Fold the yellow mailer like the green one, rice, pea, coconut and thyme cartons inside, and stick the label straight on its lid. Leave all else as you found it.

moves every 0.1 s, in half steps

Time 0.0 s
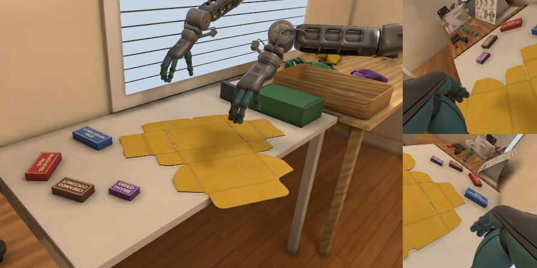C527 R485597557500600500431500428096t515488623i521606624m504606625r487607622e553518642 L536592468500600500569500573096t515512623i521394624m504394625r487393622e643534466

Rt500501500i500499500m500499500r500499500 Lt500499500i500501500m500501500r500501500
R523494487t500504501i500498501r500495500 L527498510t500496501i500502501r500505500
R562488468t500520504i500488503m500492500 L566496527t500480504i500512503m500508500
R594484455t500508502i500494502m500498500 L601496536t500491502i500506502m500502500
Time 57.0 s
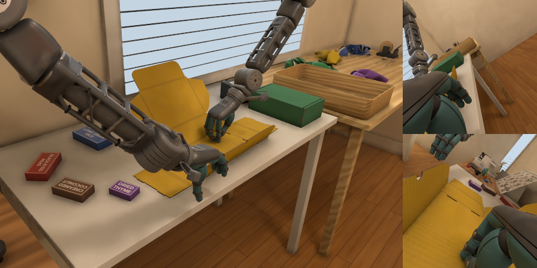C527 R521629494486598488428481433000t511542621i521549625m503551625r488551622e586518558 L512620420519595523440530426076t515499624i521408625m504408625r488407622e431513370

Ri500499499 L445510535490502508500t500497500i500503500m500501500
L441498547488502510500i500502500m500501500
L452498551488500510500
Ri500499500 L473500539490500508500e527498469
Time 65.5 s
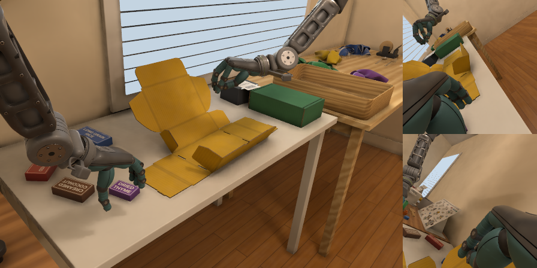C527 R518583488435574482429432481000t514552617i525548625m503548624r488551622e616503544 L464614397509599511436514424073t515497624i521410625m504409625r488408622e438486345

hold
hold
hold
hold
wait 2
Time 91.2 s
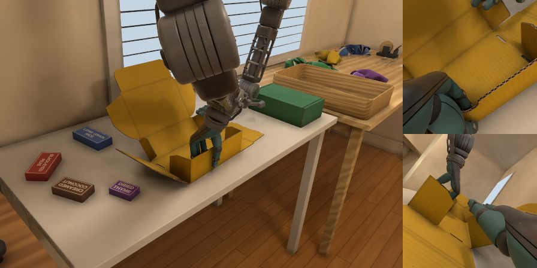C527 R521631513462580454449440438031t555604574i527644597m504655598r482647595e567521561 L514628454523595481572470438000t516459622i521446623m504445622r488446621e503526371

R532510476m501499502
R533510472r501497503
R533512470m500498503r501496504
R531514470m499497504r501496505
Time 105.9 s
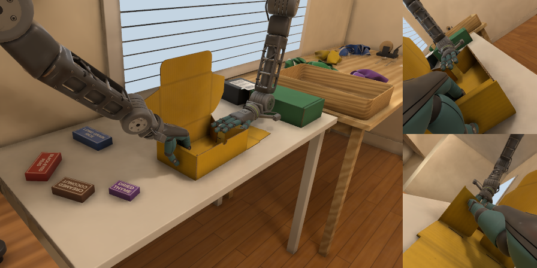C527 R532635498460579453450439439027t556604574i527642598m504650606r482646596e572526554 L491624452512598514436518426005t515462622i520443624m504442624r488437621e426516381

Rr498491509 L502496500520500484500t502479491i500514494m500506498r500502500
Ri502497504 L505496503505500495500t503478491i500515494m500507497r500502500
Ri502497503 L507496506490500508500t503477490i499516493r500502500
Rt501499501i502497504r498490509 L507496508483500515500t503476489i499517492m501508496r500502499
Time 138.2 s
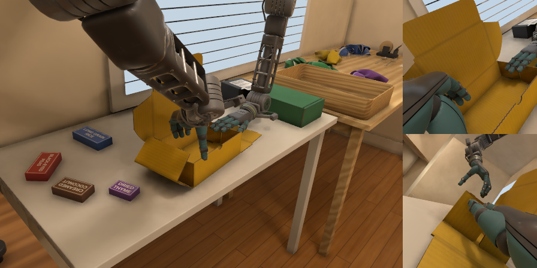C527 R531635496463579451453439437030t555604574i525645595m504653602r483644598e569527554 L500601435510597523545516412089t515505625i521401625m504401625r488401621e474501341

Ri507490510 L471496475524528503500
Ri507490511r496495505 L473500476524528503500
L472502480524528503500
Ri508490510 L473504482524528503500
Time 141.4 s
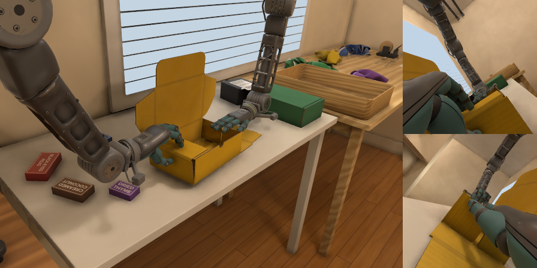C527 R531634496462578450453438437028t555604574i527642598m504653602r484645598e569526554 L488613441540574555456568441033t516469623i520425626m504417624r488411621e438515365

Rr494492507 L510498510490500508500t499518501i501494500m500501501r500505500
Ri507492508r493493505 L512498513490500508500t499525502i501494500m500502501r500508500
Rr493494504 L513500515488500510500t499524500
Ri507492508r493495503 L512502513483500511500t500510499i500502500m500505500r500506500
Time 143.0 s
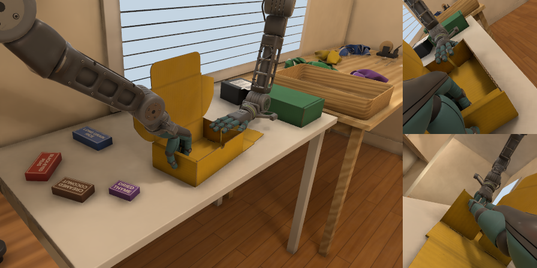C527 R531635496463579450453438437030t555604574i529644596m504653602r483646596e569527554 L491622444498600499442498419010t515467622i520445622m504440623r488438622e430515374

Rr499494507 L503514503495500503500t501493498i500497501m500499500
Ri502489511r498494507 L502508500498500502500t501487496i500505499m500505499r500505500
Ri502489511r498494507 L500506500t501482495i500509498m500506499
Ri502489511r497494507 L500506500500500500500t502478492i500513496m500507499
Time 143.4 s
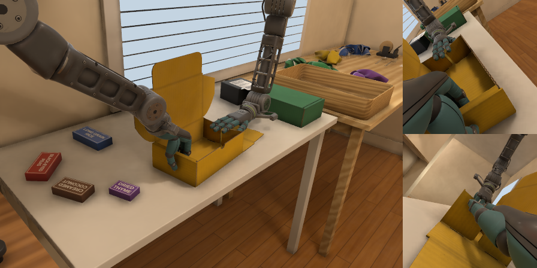C527 R531635495463579450453438437029t555604574i528643597m504653602r483646596e569527554 L490623444497600497442495419005t515464622i521445623m504444623r488442622e430516375

Ri502489511r497493508 L500506500500500502500t503476489i499513494m501505498
L500506498t503473488i499517493m501508497r500503500
Ri502490511r497493508 L498506498498500500500t503473488m501509497r500504500
L497508497498500500500t503472487i500519492r500504500
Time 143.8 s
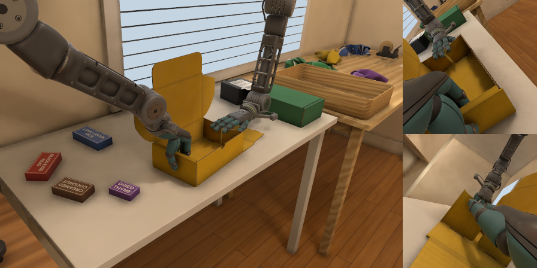C527 R531635496463579450453438437030t555604574i527644596m504653602r483646596e569526554 L490623444497600496442494419004t515464622i521446624m505445624r488444622e430515375

Ri502489511r497494507 L495510495498502502500m500510496r501506497
Ri502490510 L493510492500500502500t503471486r501507497
L491510492507500495500
Ri502490510r497492508 L492508490515500489500
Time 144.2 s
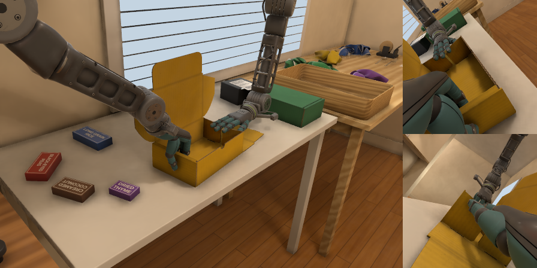C527 R531635496463579451453438437029t555604574i526643597m504653602r482647595e569526554 L490623444499600499441499419003t515464622i519446624m504445624r488445622e430515374

Ri503490510 L490508490519500486500
Rr497493507 L490506490521498486500
Rr497492507 L491506492521498486500t503472487m501511494
Rr497493507 L491506492522500484500
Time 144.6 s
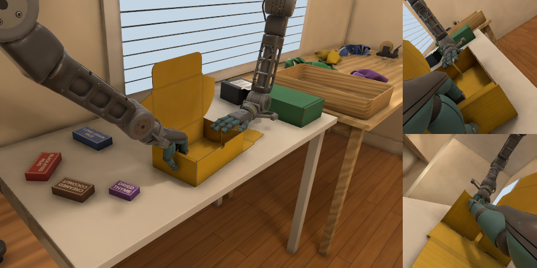C527 R531635496463579450453438437029t555604574i526643597m504653602r482643598e569527554 L490623443510599514442517420003t515463622i519445624m505444624r488444622e432513369

Rr497492507 L491504492522500484500
Rr497494506 L491504492519498488500t503474488i501520490m500512493r501508496
Rr497495506 L495504497504498499500
L496502499488500510500
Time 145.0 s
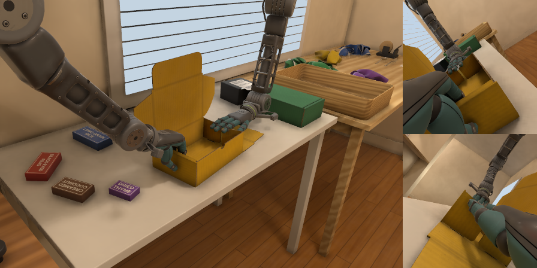C527 R531635496463579450453438437029t555604574i526643597m504653602r482644598e569526554 L490623443515597521443525422003t515462621i519445624m505444625r488443623e435514367

Ri504490510 L498502500478500516500
Rr498493507 L498504500478498516500
L497504497487498512500t503475489m500513492
hold
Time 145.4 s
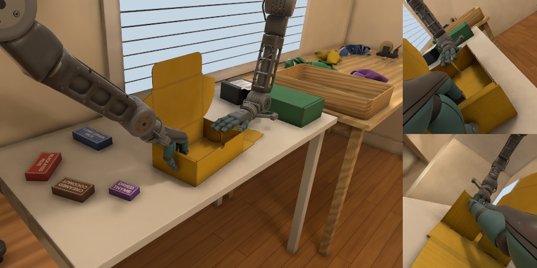C527 R531635496463579451453438437029t555604574i526643597m504653602r482644598e569526554 L490623444506599509441511420003t515463622i519445624m506445624r488444622e431513370

L495504495
Ri504490509
L495504495498500502500
Ri504491509 L497506497492500507500m498514492
L500506500485498511500
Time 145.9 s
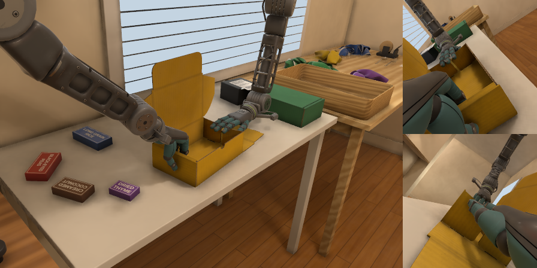C527 R531635496463579451453438437029t555604574i527642597m504653602r482644598e569526554 L490623444504600507441508420003t515463622i519445624m505445624r488444622e431514371

L500508502483498513500
L499508504483500513500m504511494
hold
Lt504472487i501517492r501505498
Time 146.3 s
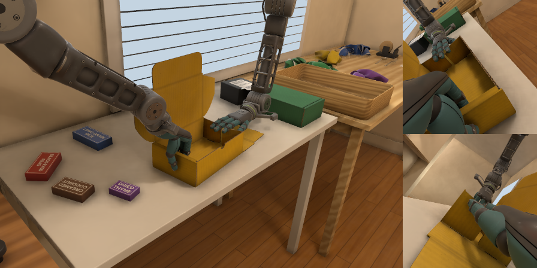C527 R531635496463579451453438437029t555604574i527643597m504653602r483644598e569526554 L491623444497600496441495420003t515465623i519447623m504446623r488446621e429515376

Rr497494507 Lm500511493
hold
Rr497494507 L498508500498498502500t503475489i502514494m500510494
L498512502490498508500t502480493i502511496m502508496r500504498
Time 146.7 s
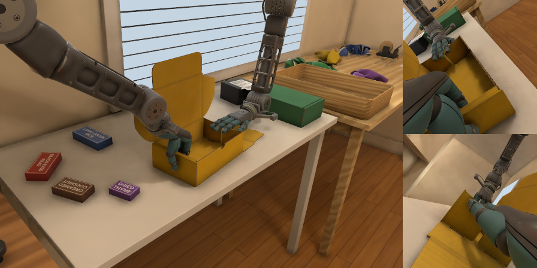C527 R531635496463579451453438437029t555604574i527643597m504653602r482646596e569526554 L491623444497600496441495419003t514465623i519447623m502446623r488446621e429515376

Rr497494507 L500516502483498513500t502483495i501508497m502506497r500503498
Rr497492509 L500516500488500510500t500486496i500506498r500502499
L498514498495500505500t500487496i500504498m501505497r500501500
Lt501487496i500502499m501503499r500499500
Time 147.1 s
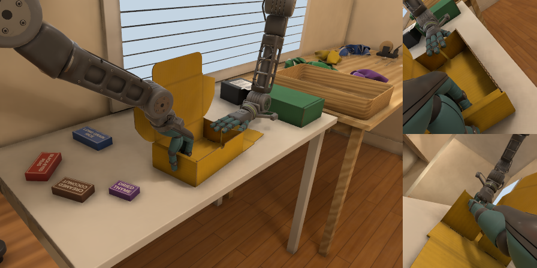C527 R531635496463579451453438437029t555604574i527643597m504653602r482647595e569526554 L491623445491599488442485420004t514467624i521448623m504448622r488447621e429518379

Ri504491509r497490510 Lt501488496
Lm500502499
hold
Ri504492509r497493507 L497510497t501489497r500499500
L497510497503500497500t500495499i500501500m500501500
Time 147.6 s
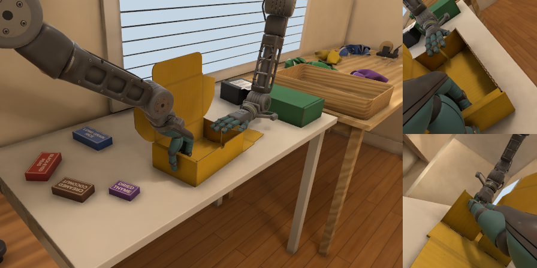C527 R531635496463579451453438437030t555604574i527644596m504653602r483644598e569526554 L491623445490599488442485420005t515467623i521447623m504447622r488446620e429518379

L495508495510500492500t500501500i500499500m501500500r500501500
Ri503490511 L495504495514500491500t500502500i500498500m500498500r500498500
L495500495517500489500t500504500i500496500m500496501r500496500
Rr497494506 L497500495512500490500t500512500i500485501m500485502r500486500
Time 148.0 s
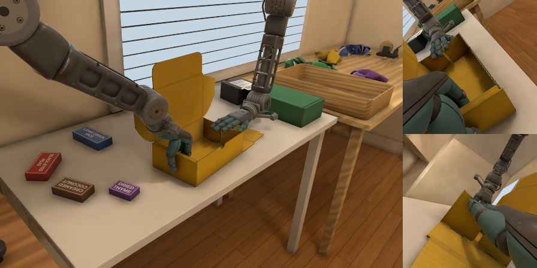C527 R531635496463579451453438437031t555604574i527646595m504653602r483644598e569526554 L491624444496600497441495419010t514469624i521444624m504444622r488444620e430516376

Ri503488512 Lt500509500i500481501m500482502r500488501
Lt501506501i500482501m500482502r500488501
Li500492501r500493501
Ri504490510 Li500500501m500499501r500495500
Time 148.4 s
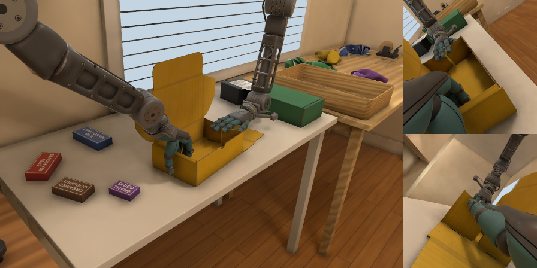C527 R531635496463579451453438437029t555604574i526643597m504653602r483644598e569526554 L490624444499600499441498419040t515479624i521424625m504424625r488428621e430515375

Li500504500m500504500r500497500
Li500503500m500504500
Lr499500500
Rr496495506 Li500502500m500502500r500501500
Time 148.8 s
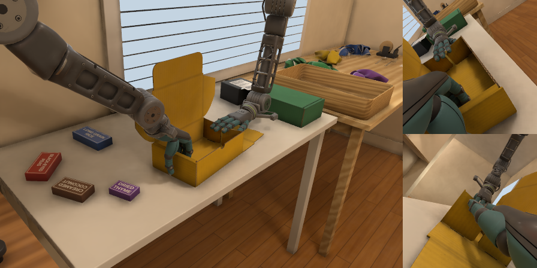C527 R531635496463579451453438437029t555604574i527643597m504653602r483644598e569526554 L490624444499600499441498419038t515479625i521426626m504426625r488426621e430515375

hold
Rr496495506 Lm500502500
hold
L498500498i500502500m500502500
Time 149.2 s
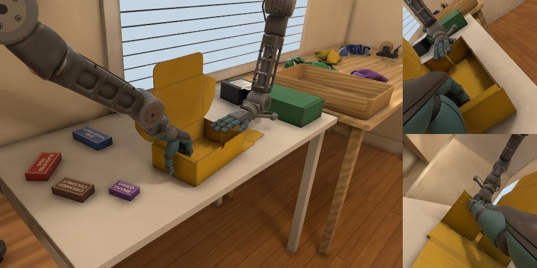C527 R531635496463579451453438437029t555604574i526643597m504653602r482647596e569526554 L490624444499600499441498419037t515479625i521427626m504427625r488426621e430515375

Rr497492508 L497500495
Rr497492509
Rr496493507
Li500501499
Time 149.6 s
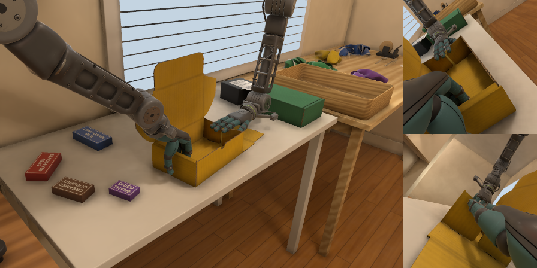C527 R531635496463579451453438437029t555604574i526643597m504653602r483646597e569526554 L490624444499600499441498419036t515479625i521428626m504427626r488426621e430515375

Ri505491509r496492507
Rr495494505 L500496498
L500474498
Rr495494506 L500448500m500501499
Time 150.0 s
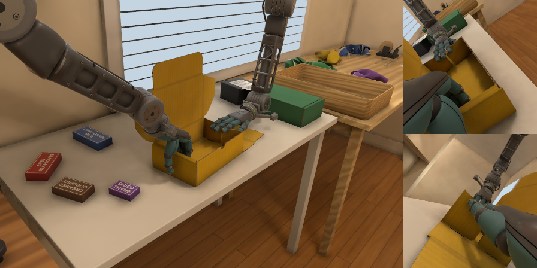C527 R531635496463579451453438437030t555604574i527644596m504653602r482644598e569527554 L490622444498600499441498419036t515479625i521428625m504428626r488426621e429514374

L498432502502500498500
L496434501502502498500i500500501
L498456500
Ri504490510r497494506 Li500499500m500499500
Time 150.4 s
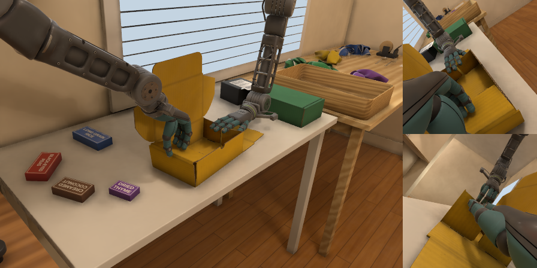C527 R531635496463579451453438437030t555604574i527644596m504653602r482644598e569527554 L489609444499600500440499420036t515479625i521428626m504428625r488426621e425508371

L502498500500500498500
hold
Rr497494507
hold
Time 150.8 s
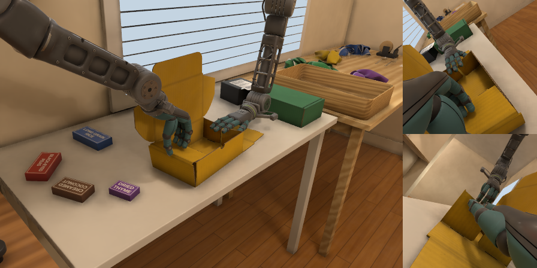C527 R531635496463579451453438437029t555604574i527643597m504653602r482644598e569526554 L490609444500600500440500420036t515479625i521427625m504427625r488426621e425507371

Rr496495506 Lt500503500i500496501m500503499r500501500
Ri505491510 Lt499512501i498486502m500516489r500510497
Lt500524501i496478501m501526471r501529478
Rr496494506 Lt500528499i495473498m502522461r502532457
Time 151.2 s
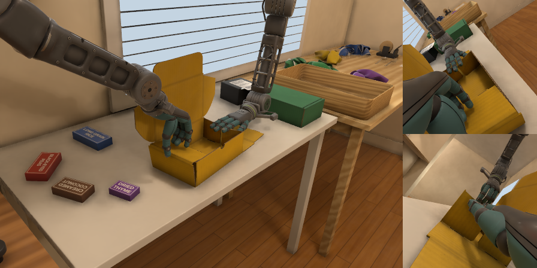C527 R531635496463579451453438437030t555604574i527645595m504653602r483646597e569526554 L490609444500600500440500420047t515491626i519413627m504445611r487441615e425507371

Ri505490511 Lt500521497m502512467r503519457
Ri505489511r496494506 Li498490497r501504470
Lt500504499i499497499m500502493r500500489
Lm500500495r500500494
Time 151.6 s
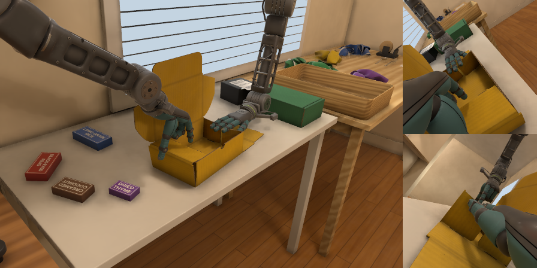C527 R531635496463579450453438437030t555604574i527644596m504653602r483645597e569526554 L490609444500600500440500420071t515512623i515395624m506457578r490460569e425507371

Ri504490510
Ri504489510
L500500498
hold
Ri504490510
Ri504489510
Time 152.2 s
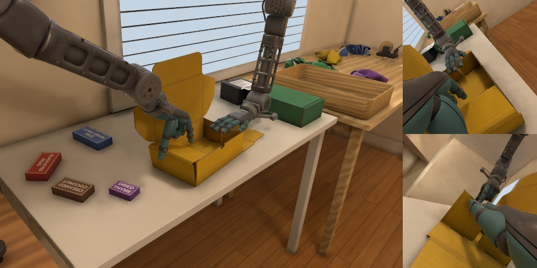C527 R531635496463579451453438437029t555604574i527642598m504653602r483645597e569526554 L490609444500600500440500420072t515512623i515394624m506457575r490460567e425507371

Ri504490510 L500512500
Rr495494507 L496538499500502500500
L494552499
Ri505491509 L496544499500502500500
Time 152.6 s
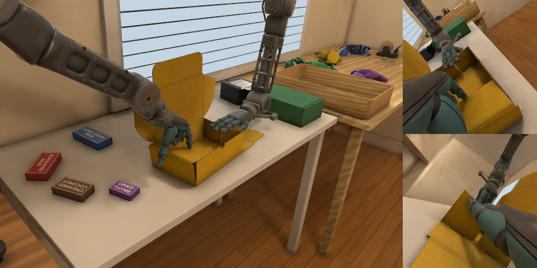C527 R531635496463579451453438437029t555604574i527643598m504653602r482647596e569526554 L489615444500600500440500420072t515512623i515394624m506457575r490460567e426510373

L498530498
L498526498
Ri505492509r496492509 L499524496
L497526495i500504502
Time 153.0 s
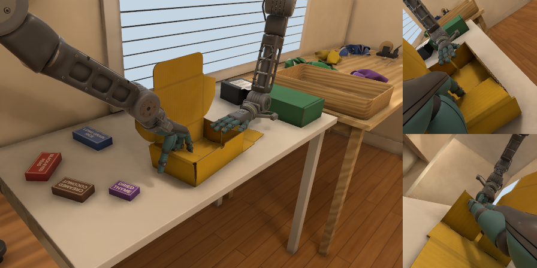C527 R531635496463579451453438437030t555604574i527644597m504653602r482647595e569526554 L489620445500600501439501421073t515512623i515392623m506457570r490460567e427513374

Rr496491510 L495526493m500499503
Ri504489511r495490510 L494524490i500504501m500501506
Ri504488512r495489510
Ri505489511r495490509 Lm499502509
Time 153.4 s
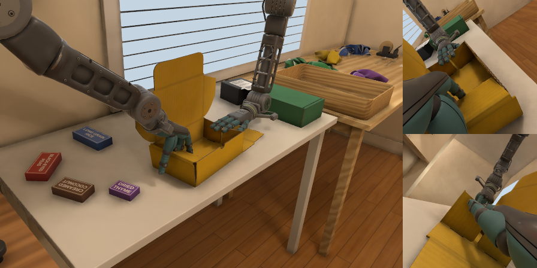C527 R531635496463578451453438437029t555604574i526643597m504653602r483644599e569526554 L490621446500600502439502421071t515512623i515394624m507457566r490460566e428514375

Ri505491508r494494505 Li500503501
Lm499500510
Ri505491509 L492516488m500499511
Ri505490509 L495506493m500499512
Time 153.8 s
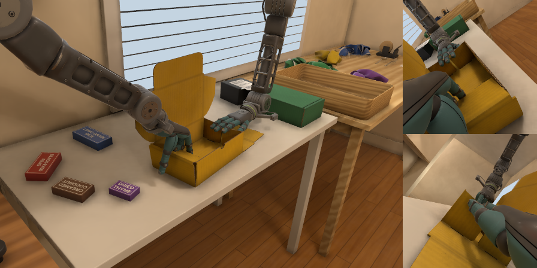C527 R531635496463579451453438437029t555604574i527643597m504653602r482644598e569527554 L490621446500600502439502421070t515512623i515395624m506458567r490460566e428514375

Ri505491509 L500492500i501501501m500499512
Ri505490510 L505474503m500498512
Ri505490510 L507452506m500496509
Ri505490510 L505426505i500499500m500498500
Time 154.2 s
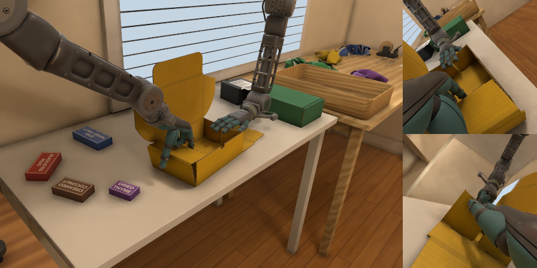C527 R531635496463579451453438437029t555604574i526643597m504653602r482644598e569527554 L491615447499600500439500421071t515512623i516397625m506456581r490460566e426512374

L500416498503500497500i499498499m500500495e474454478
Rr496494507 L491432486512500490500m500501494e481444465
L481454473522500484500m500501496e492442453
Rr496494506 L479468467527500479500
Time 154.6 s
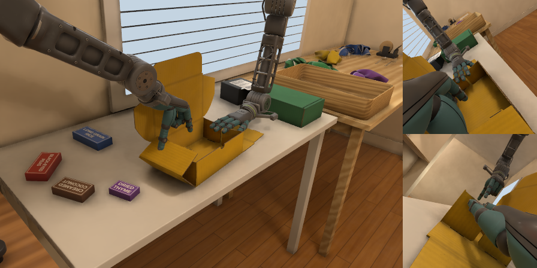C527 R531635496463579451453438437029t555604574i527642597m504653602r482646597e569526554 L489601444505599508439510421070t515512623i515398625m506456575r490460566e423501367

L477474464529500478500
L477476464529500478500
Rr496494507 L479478467525500479500
L487488483515500487500
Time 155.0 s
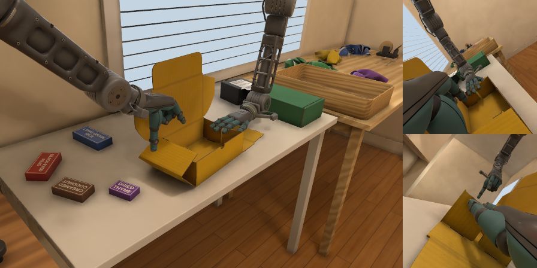C527 R531635496463579451453438437029t555604574i527643597m504653602r482645597e569526554 L485595438521594528443535426070t515512623i515399625m506457575r490460566e425492358

L497496495
Rr497493507 L502500500
Ri505491509r497494507
Rr497493507
Li501496499m500500506r500500502
